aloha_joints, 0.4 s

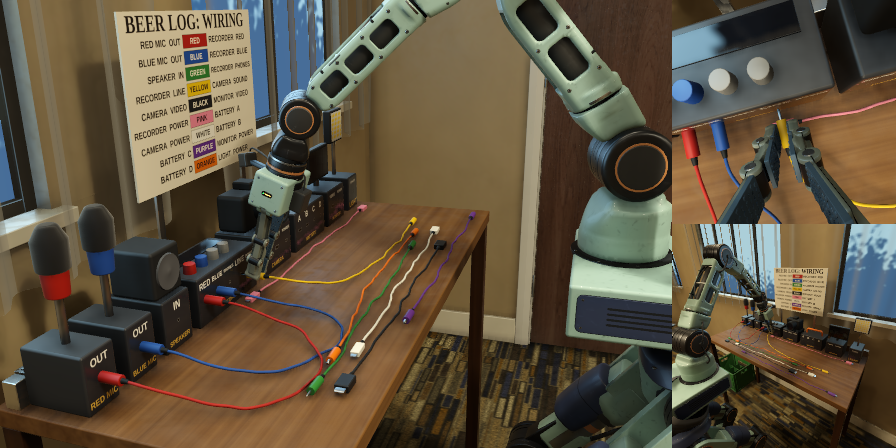R joints -13 32 0 101 -10 28 21, 611 114 65, 34 0 -94, -1 -100 0, 11. Torso joints 280. Base. Camera 87 1077 480, 35 -89 -30, -93 -35 -3
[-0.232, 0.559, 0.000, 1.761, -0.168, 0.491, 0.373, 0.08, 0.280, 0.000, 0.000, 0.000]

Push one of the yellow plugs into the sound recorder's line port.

[-0.223, 0.584, 0.004, 1.718, -0.164, 0.508, 0.363, 0.00, 0.280, 0.000, 0.000, 0.000]
